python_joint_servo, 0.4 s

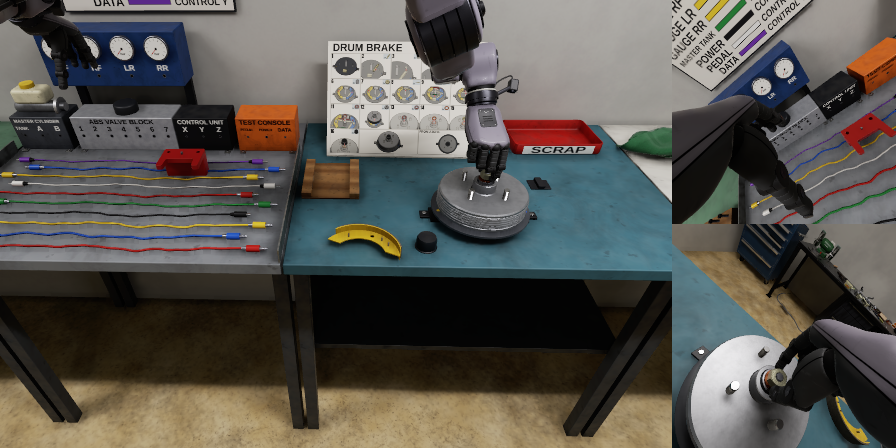R joints 2 25 60 15 -100 161, 230 -532 120, 0 0 -100, -99 -13 0, 11, tips 15 28 125, 22 65 126, 5 44 74, -11 40 66, -27 38 59. L joints -28 20 129 9 -63 14, 335 328 300, 0 0 -100, -100 0 0, 96, tips 15 12 123, 26 -105 124, 5 -106 125, -16 -106 122, -40 -102 103. Torso joints 786. Base. Camera -588 -223 635, 78 1 -63, 1 -100 -1
right.servo_j([0.035, 0.433, 1.051, 0.263, -1.748, 2.803])
right.gripper.move(0.011)
right.move_thumb(0.015, 0.028, 0.125)
right.move_index(0.022, 0.065, 0.126)
right.move_middle(0.005, 0.044, 0.074)
right.move_ring(-0.011, 0.040, 0.066)
right.move_little(-0.027, 0.038, 0.059)
left.servo_j([-0.491, 0.344, 2.246, 0.160, -1.092, 0.240])
left.gripper.move(0.096)
left.move_thumb(0.015, 0.012, 0.123)
left.move_index(0.026, -0.105, 0.124)
left.move_middle(0.005, -0.106, 0.125)
left.move_ring(-0.016, -0.106, 0.122)
left.move_little(-0.040, -0.102, 0.103)
torso.move(0.786)
base.move(0.000, 0.000, 0.000)

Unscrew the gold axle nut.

right.servo_j([-0.120, 0.378, 1.227, -0.034, -1.607, 2.427])
right.gripper.move(0.000)
right.move_thumb(0.017, 0.045, 0.119)
right.move_index(0.021, 0.048, 0.119)
right.move_middle(0.005, 0.044, 0.071)
right.move_ring(-0.011, 0.040, 0.063)
right.move_little(-0.027, 0.038, 0.057)
left.servo_j([-0.492, 0.344, 2.247, 0.160, -1.092, 0.240])
